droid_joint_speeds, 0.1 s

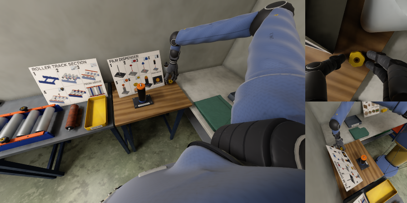R joints 114 58 -130 96 -69 10 -158, 751 -536 27, 0 0 -100, 23 -97 0, 53, tips 0 -39 177, 15 37 178, -15 37 178. Torso joints 652. Camera 126 -43 624, 59 -29 -76, -44 -90 0

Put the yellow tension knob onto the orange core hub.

[0.00, 0.00, 0.00, 0.00, 0.00, 0.00, 0.00, 0.78, 0.000, 0.070, 0.000, 0.000, -0.080, 0.000, 0.000, -0.070, 0.000, 0.000]
